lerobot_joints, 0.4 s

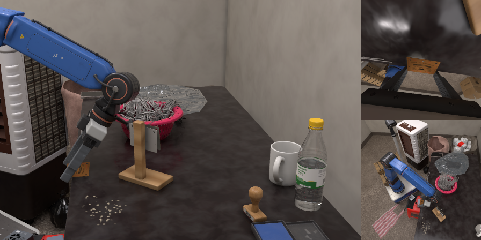R joints -22 21 94 -13 97 -21, 817 83 5, -40 -40 -82, 71 -71 0, 87. Camera 1749 -672 564, -55 76 -34, 81 59 0
{"j1.pos": -21.9, "j2.pos": 20.8, "j3.pos": 94.4, "j4.pos": -13.2, "j5.pos": 97.0, "j6.pos": -20.9, "grip.pos": 68}

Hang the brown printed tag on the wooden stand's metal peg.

{"j1.pos": -21.8, "j2.pos": 19.9, "j3.pos": 92.5, "j4.pos": -13.3, "j5.pos": 99.7, "j6.pos": -21.6, "grip.pos": 65}
